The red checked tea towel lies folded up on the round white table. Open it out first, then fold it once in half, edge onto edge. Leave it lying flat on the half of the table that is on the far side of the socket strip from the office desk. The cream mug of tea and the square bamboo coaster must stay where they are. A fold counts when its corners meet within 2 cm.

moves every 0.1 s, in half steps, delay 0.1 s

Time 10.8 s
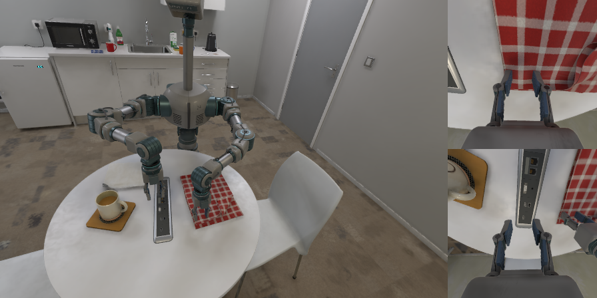C535 R451664396503600494593500537039e386615448 L496696399502600493593500537039e541636469

hold
L503500503
L503502503
hold
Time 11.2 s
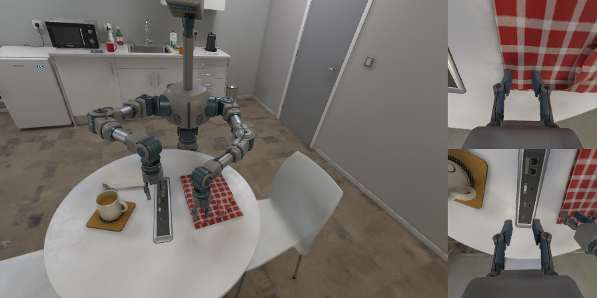C535 R451664396503600494593500537039e386615448 L496696399502600493593501537039e542636469

L503502503
hold
hold
L501502502498500501500
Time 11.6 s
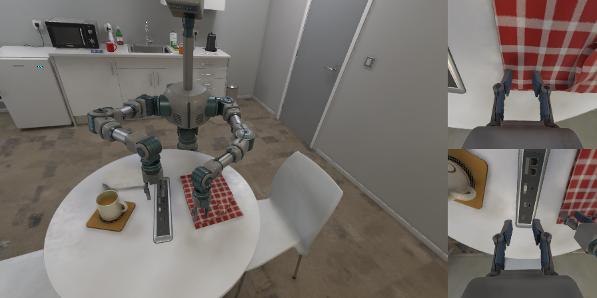C535 R451664396503600494593500537039e386615448 L496696399502600493593501537039e542636469

L501502502500500503500
hold
L503502503500500500500
hold
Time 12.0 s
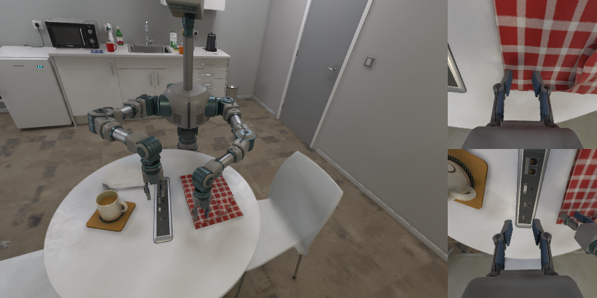C535 R451664396503600494593500537039e386615448 L496696399500600493593502537039e542636469

hold
L500502503498500501500
L500502503498500504500
hold
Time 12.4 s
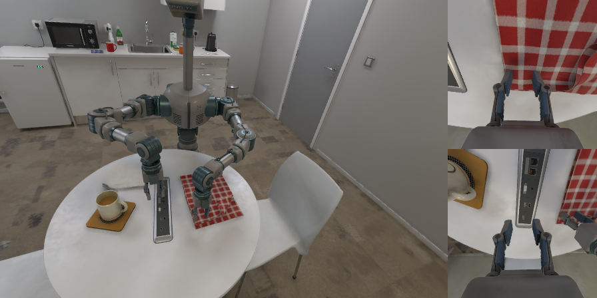C535 R451664396503600494593500537039e386615448 L496696399499600492593504537039e543636469

hold
hold
L501502504500500500490
L501502504500500500490
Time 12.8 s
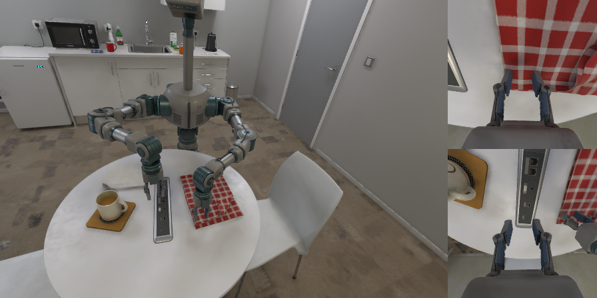C535 R451664396503600494593500537039e386615448 L496696399499600492593504537039e543636469

L500502503500500500490
L501502502500500500490
L503502503500500500490
L503504503500500500490
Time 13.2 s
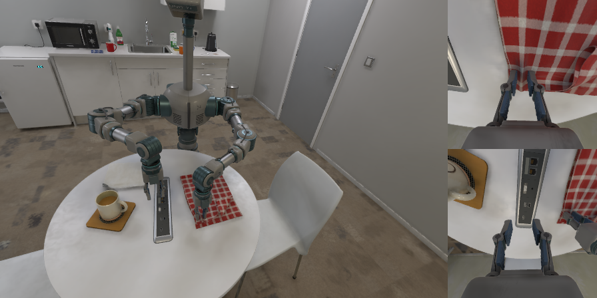C535 R451664396503600494593500537039e386615448 L496696399498600492593505537019e543636469

L503504503500500500491
L503502503500500500494
L504502505500500500495
hold
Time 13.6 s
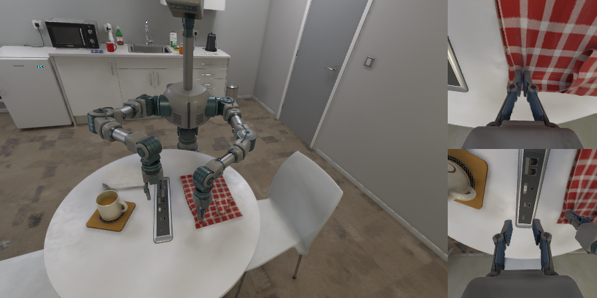C535 R451664396503600494593500537039e386615448 L496696399498600492593505537003e544637470

hold
R507508496501500502500 L508478509
R518520490504500502500 L517454520
R546534492504498502500 L532442538
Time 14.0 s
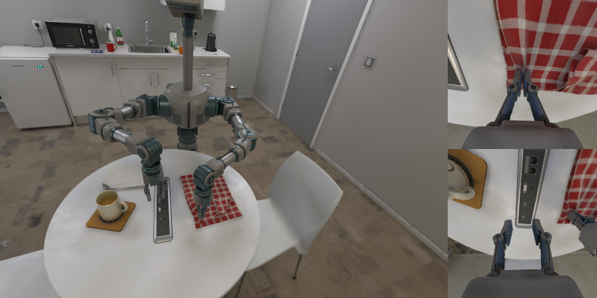C535 R452665395502600495593500537039e387616448 L497693400498600492593505537003e545636470

R571542497503498503500 L546444555
R588546504 L552456561e568478531
R596546508 L552470561e564484532
R596546511 L552478561e561490535
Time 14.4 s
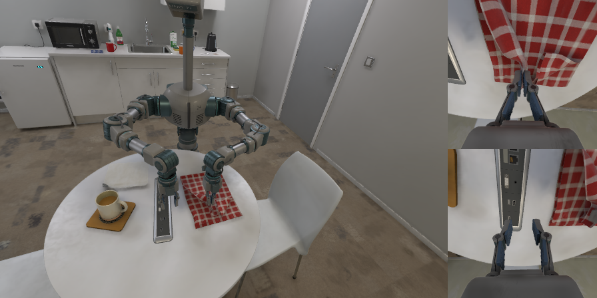C535 R468675394501600497593500538039e402620445 L507683411498600491593505537003e559630476

R596546511 L553480563
R593540511 L552480561
R586538511 L548482557
R563528510 L536486543
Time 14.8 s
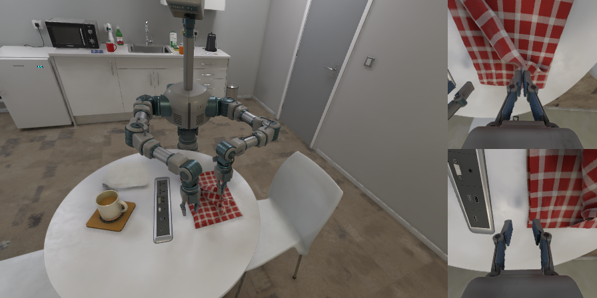C535 R488685395501600498593500538039e422626446 L518679424498600491593505537003e574628485

R541518508 L522490529
R518508503 L507492515
R503500503
L496496501502500499500
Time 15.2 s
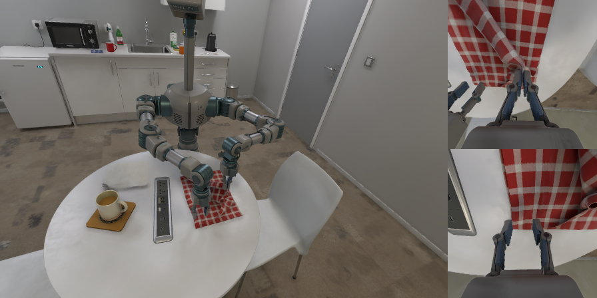C535 R497689396501600497593501538039e434630449 L523678429498600491593505537003e580628490

hold
L498498501
hold
R495498504 L497498503
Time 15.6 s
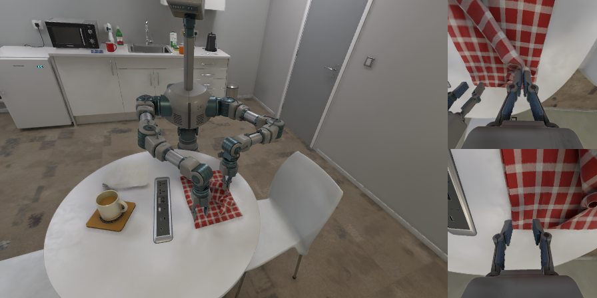C535 R496689396501600497593500538039e433630449 L523678429498600492593505537003e580628490

R493498504 L496498501
hold
R496496501
hold
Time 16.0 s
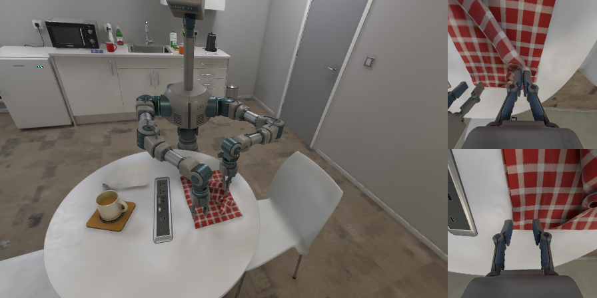C535 R496689396501600497593500538039e432630448 L522678428498600492593505537003e579628490

hold
R504514502500498500500
R510530499499496498500
R507530499
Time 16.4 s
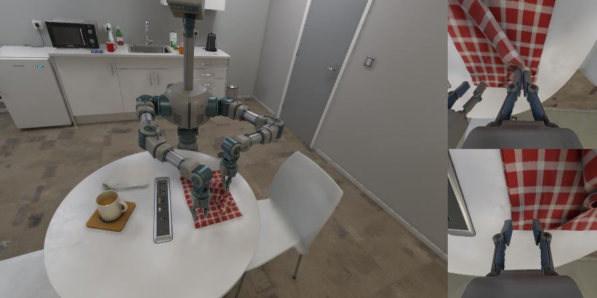C535 R497692396501600497592500539039e434631449 L522678428498600492593505537003e580628490

R503520500500498500500
R497516503
R497514505
R495506504
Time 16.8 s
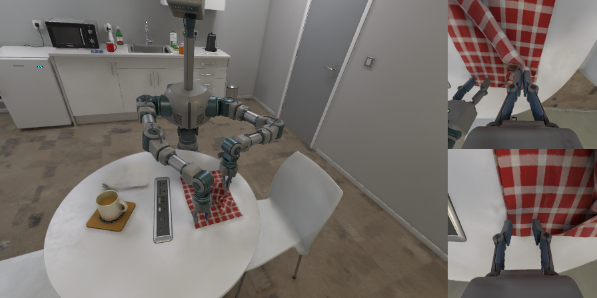C535 R498697395501600497592500540039e437634450 L522678429498600492593505537003e580628490

hold
R497506503
L497498500
hold
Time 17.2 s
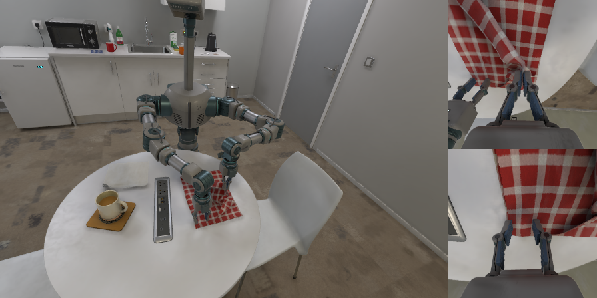C535 R498697395501600497592500540039e437635450 L522678429498600492593505537003e579628490

hold
R495504504
R495502504500500500490
R497502505500500500490
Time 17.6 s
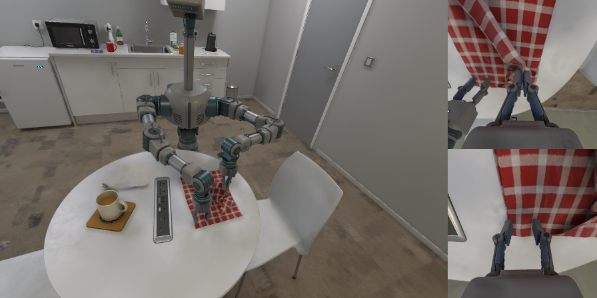C535 R498697395501600497592500540039e437635450 L522678428498600492593505537003e579628490

R497502505500500500490
R497504505502500499490
R498504504502500499490
R498504504500500500490
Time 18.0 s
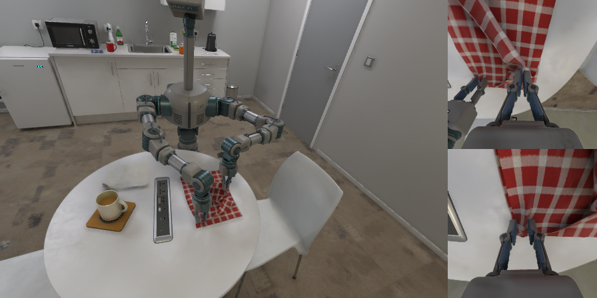C535 R498696395501600497592500540019e437634450 L522678428498600492593505537003e579628490

R497504505499500498491
R497504505499500498494
R495504504500500500494
hold
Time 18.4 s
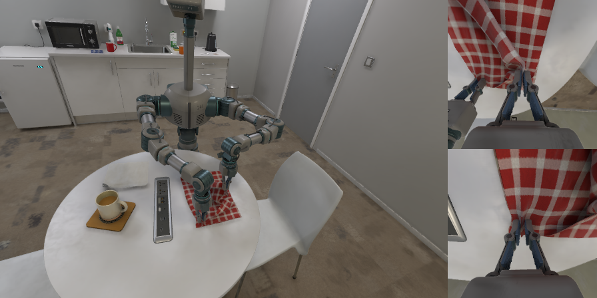C535 R498696395502600496592500540005e436634450 L522678428498600492593505537003e579628490

hold
hold
R496504501
R496504501502500499490
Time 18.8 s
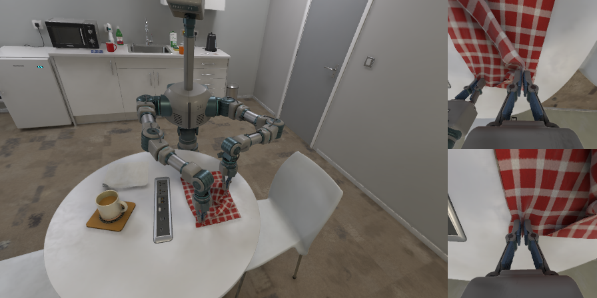C535 R498696395502600496592500540005e436634450 L522678428498600492593505537003e579628490

R496504501
hold
hold
hold
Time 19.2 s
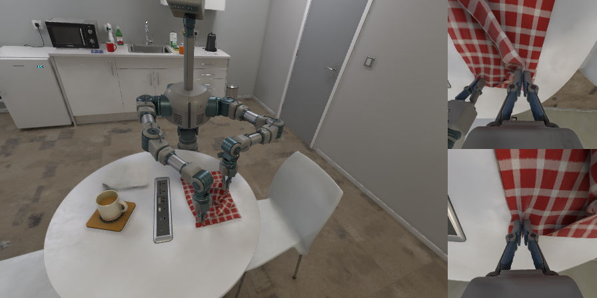C535 R498696395502600497592499540004e436634450 L522678428498600492593505537003e579628490

R489486515494504500500 L501488502496502498500
R480466530490508498500 L503478503492506496500
R473440546486512496500 L504466505486508493500
R467422560482514494500 L505460506484510493500
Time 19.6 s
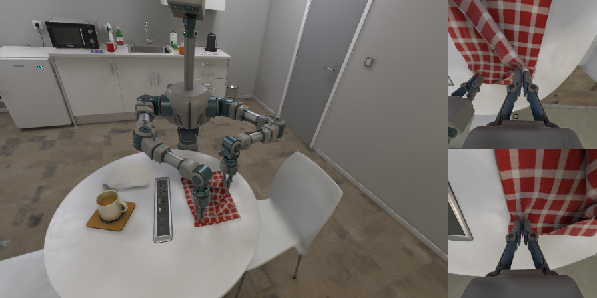C535 R496692399503600491593501537004e428631447 L523676428500599487594504534003e580627491

R465414567481514493500 L508456506482512491500
R463414565481514493500 L506456508482512491500
R464412562479516494500e442434509 L508452509482512491500e513474518
R461412562481516496500 L508446512482512491500e515476521
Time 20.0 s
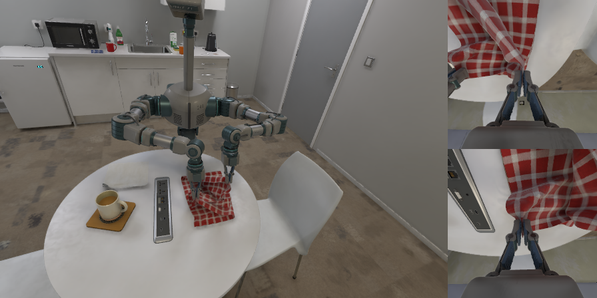C535 R488672414506596472597501525004e406614446 L525665430505596472597502524003e584621496

R455410559479514494500 L506440519479510491500e512476521
R449412551478510495500 L502438521478506492500
R441410542475506495500 L501432526475504492500
R434414537474502494500 L499428533474502494500
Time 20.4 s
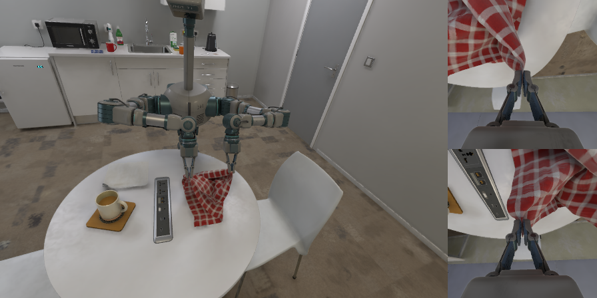C535 R479656424507590458598501518004e397604449 L526654434508590458598500519003e587617500

R431414533472502495500 L497422537472500495500
R429414531473502496500 L498418541474500494500
R429412531473502496500 L496416542474500494500
R429412531472500495500 L496416542475500495500e506466529
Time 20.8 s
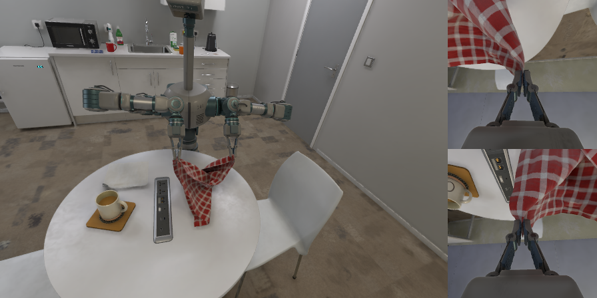C535 R465638431511579440598500518004e381595457 L526637442511579440598500518003e590612507

R429414531472500495500 L496416542475500495500
R429414531472502495500e432478552 L496416542474500494500
R432412534472502495500e434480556 L496416542472500495500
R437410537472502495500 L496412545472500495500
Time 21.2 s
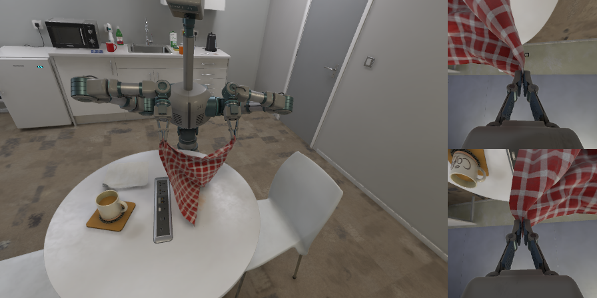C535 R449618438514563423598500518004e362589470 L526617452514562423598500518003e592603516

R445408544472502495500 L494410552472500495500
R455406549472502495500 L492410556475498495500
R467408557472502495500 L491410560475498495500
R478408563473502496500e486468546 L488410563475500495500e490458529
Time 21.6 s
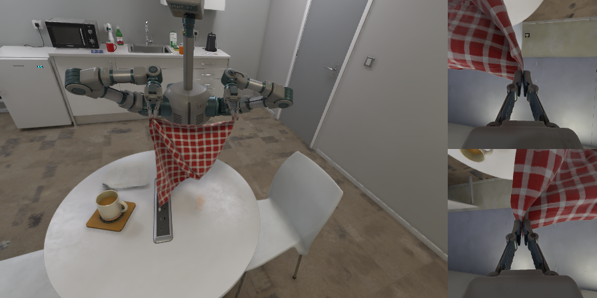C535 R440601447516548414598500518004e354587478 L525600463516547413598500519003e592597520

R485406565475500495500e492464546 L487408566475500495500e489456533
R487406568475500495500e496466542 L487408566475500495500e486458530
R487408568475502495500e505472527 L487410566475500495500
R487410566473502496500e510476518 L487410566475500495500
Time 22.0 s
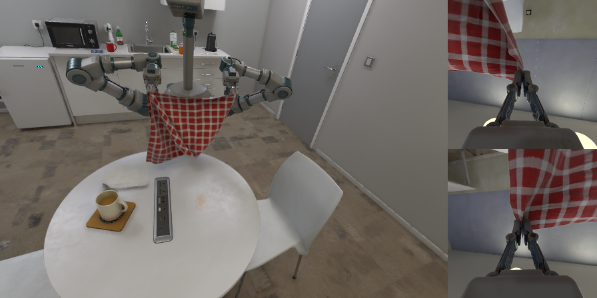C535 R436581461517530406598500518004e352579489 L522581477517529406598500518003e590588527

R487410566472500495500 L487410566474500494500
R487408568469500492500 L487410566471500493500
R486410570471502493500 L486410567472500495500
R487412568473502496500e515476518 L487412568475500495500
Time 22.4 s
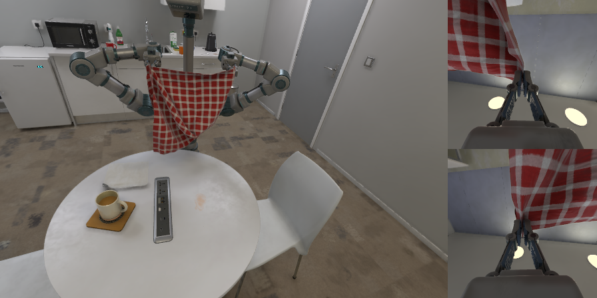C535 R434562476518509402598499518004e353574495 L520561491518509402598500518003e586580534

R487416566473500496500e517478514 L486416567475500495500
R488422560474500494500e514480514 L488422563473500496500
R490438550478500495500e513484510 L490438550476498497500
R493458535485500497500e513490502 L493458535483498496500
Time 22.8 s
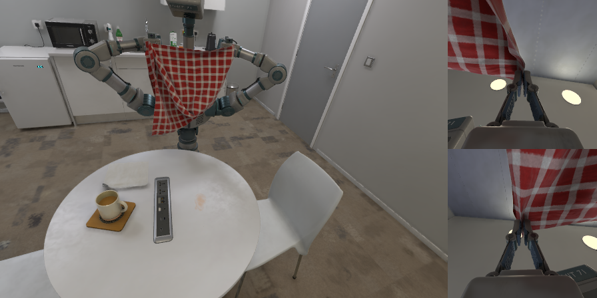C535 R431544491518489402598500518004e357568500 L517543506518488402598500518003e581572541

R497478515490500498500e509496498 L497478515
hold
hold
hold
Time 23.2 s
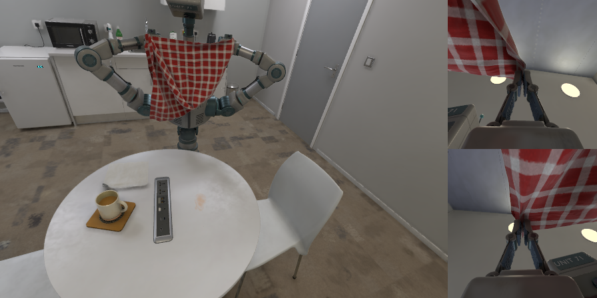C535 R431541492518484403598499518004e358567500 L516541508518485403598500519003e580571542

hold
hold
R500498503
R501498502500502500500
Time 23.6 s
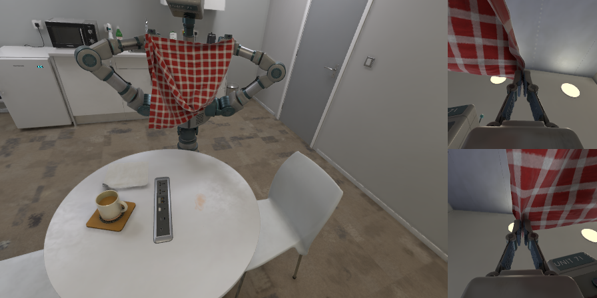C535 R431541492518484403598499518004e358567500 L516541508518485403598500519003e580571542

hold
hold
hold
hold
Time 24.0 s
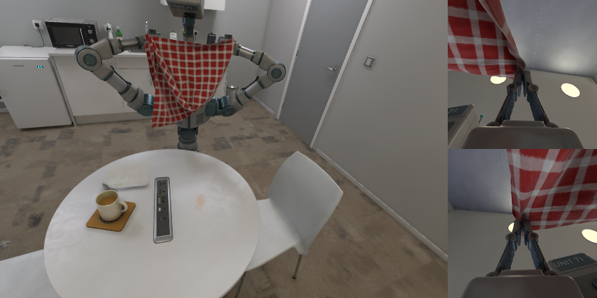C535 R431541492517485403598500518004e358567500 L517541508518485403598500519003e580571542

hold
hold
hold
hold
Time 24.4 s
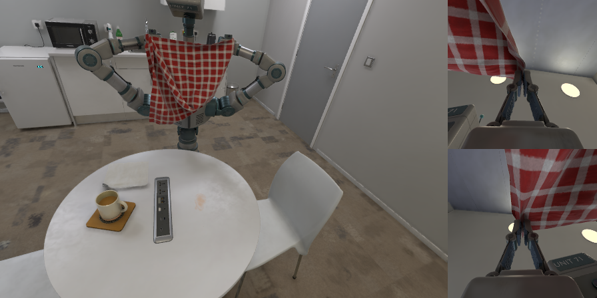C535 R431541492517485403598500518004e358567500 L516541508518485403598500519003e580571542

hold
hold
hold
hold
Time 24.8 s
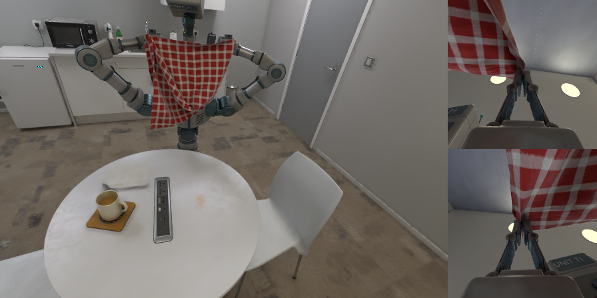C535 R431541492517485403598500518004e358567500 L516541508518485403598500519003e580571542

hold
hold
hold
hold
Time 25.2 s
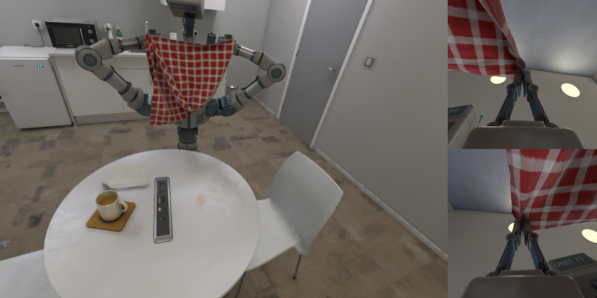C535 R431541492517485403598500518004e358567500 L516541508518485403598500519003e580571542

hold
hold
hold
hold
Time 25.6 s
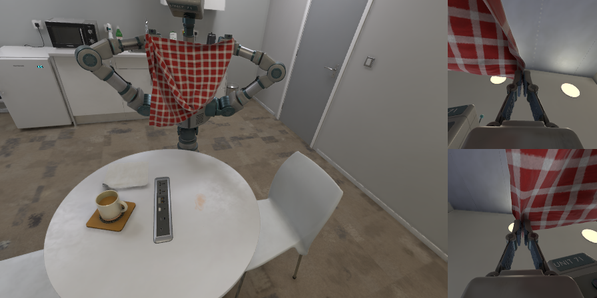C535 R431541492517485403598500518004e358567500 L516541508518485403598500519003e580571542

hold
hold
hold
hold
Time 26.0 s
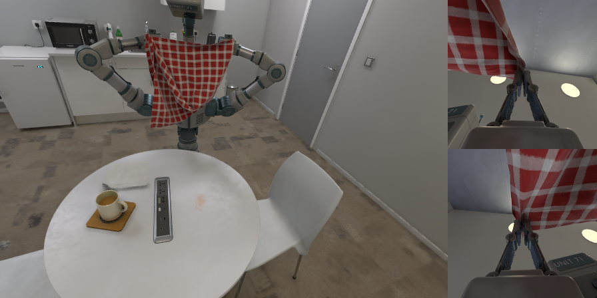C535 R431541492517485403598500518004e358567500 L516541508518485403598500519003e580571542

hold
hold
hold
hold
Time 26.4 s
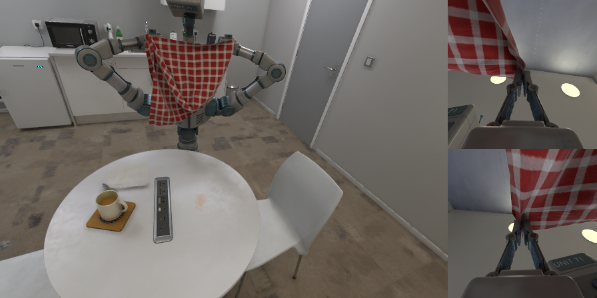C535 R431541492517485403598500518004e358567500 L516541508518485403598500519003e580571542

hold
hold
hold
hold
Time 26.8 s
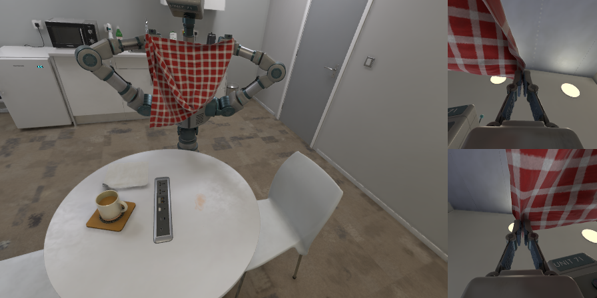C535 R431541492517485403598500518004e358567500 L516541508518485403598500519003e580571542

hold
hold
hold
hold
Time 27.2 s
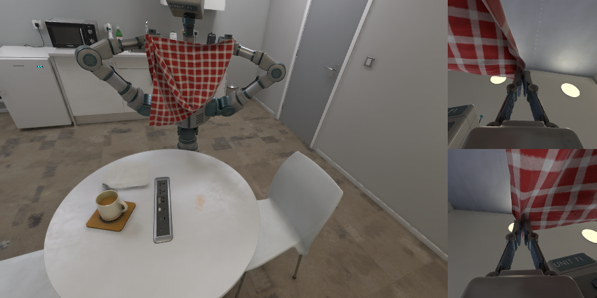C535 R431541492517485403598500518004e358567500 L516541508518485403598500519003e580571542

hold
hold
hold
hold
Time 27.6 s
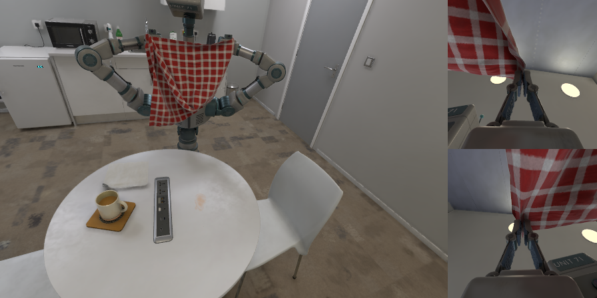C535 R431541492517485403598500518004e358567500 L516541508518485403598500519003e580571542

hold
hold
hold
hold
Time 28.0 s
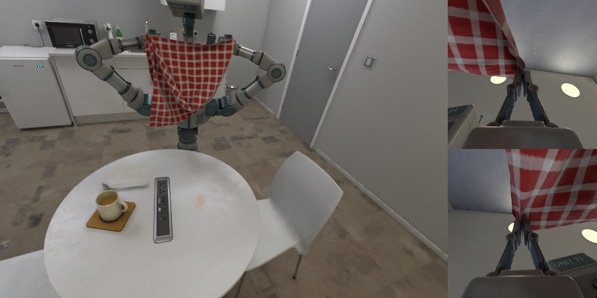C535 R431541492517485403598500518004e358567500 L516541508518485403598500519003e580571542

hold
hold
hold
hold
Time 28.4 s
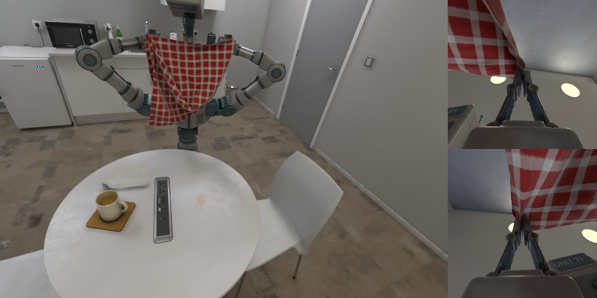C535 R431541492517485403598500518004e358567500 L516541508518485403598500519003e580571542

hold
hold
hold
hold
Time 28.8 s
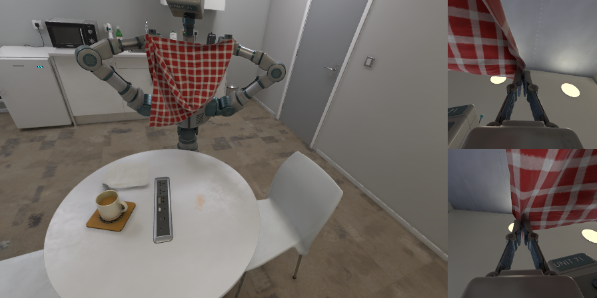C535 R431541492517485403598500518004e358567500 L516541508518485403598500519003e580571542

R502520496507500502500 L502520496507500502500
R504546489515500503500 L505548488514500504500
R507572481524500503500 L509574479522500505500e518520493
R511588475529500504500 L511592475528500505500e522526492
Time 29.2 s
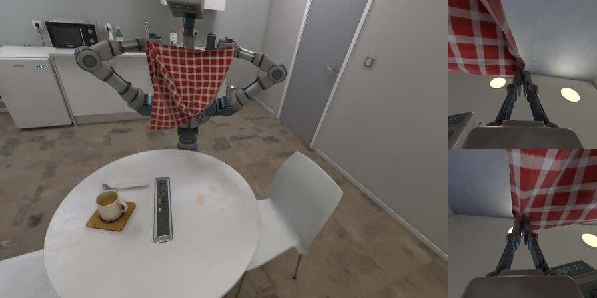C535 R432549490518492402598500518004e359567499 L517548506519492402598500519003e581572541

R512598474531500505500 L511600475531502505500e524528488
R512598474532500507500 L513600476532500507500e524530485
R514594473532500507500 L513596476532500507500
R514590473534500506500 L512592474534500506500
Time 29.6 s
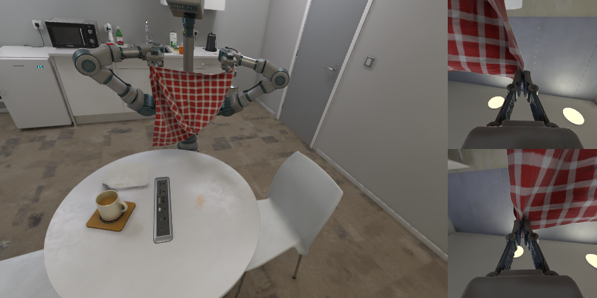C535 R435573483518518403598500518004e360571491 L521573499518518403598500518003e587580538

R515584474535500507500e506516466 L514584473534500506500
R515578477535500507500e505516469 L513578476535500507500
R513574478536500506500 L513574478536500509500
R513572476536500506500 L513570476536500506500
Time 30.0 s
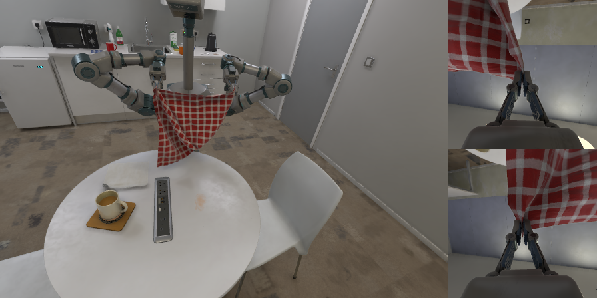C535 R438589478517540410598500518004e361573486 L523589493517540410598501519003e590585535

R515572471536500506500 L515570471536500506500
R515574471535500507500e503528469 L518572472536500506500
R518570472534500506500e496522480 L518572472535500507500
R520566468534500506500e503528469 L518568466532500507500
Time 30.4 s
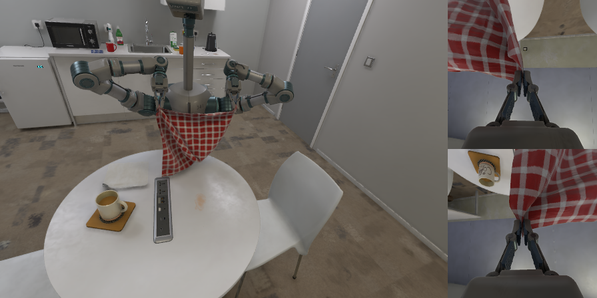C535 R442606471514564424598500518004e363579478 L527606486514564424598500519003e594594531

R522564455529498504500e512540458 L522566455528500505500
R527566443523498502500 L527568443522500505500
R533564433518500503500 L533564433519500504500
R536558428515500503500 L536558428515500503500e510542494
